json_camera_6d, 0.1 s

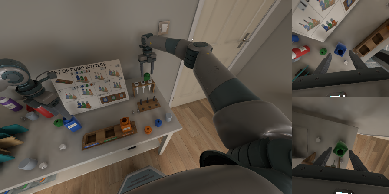R 10 -194 819, -1 68 74, 92 -29 27, 74. L -434 94 505, -1 67 74, 96 22 -19, 74. Base. Camera 1384, 1 -67 -74
{"right": {"position": [0.010, -0.194, 0.819], "rotation": [-0.395, -0.680, 0.617, 0.919, -0.285, 0.273], "gripper": 0.074}, "left": {"position": [-0.434, 0.094, 0.505], "rotation": [0.293, -0.707, 0.644, 0.956, 0.221, -0.193], "gripper": 0.074}, "base": [0.000, 0.000, 0.000]}

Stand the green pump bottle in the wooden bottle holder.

{"right": {"position": [0.010, -0.195, 0.820], "rotation": [-0.398, -0.679, 0.617, 0.917, -0.288, 0.275], "gripper": 0.034}, "left": {"position": [-0.434, 0.095, 0.505], "rotation": [0.294, -0.707, 0.643, 0.956, 0.222, -0.193], "gripper": 0.074}, "base": [0.000, 0.000, 0.000]}
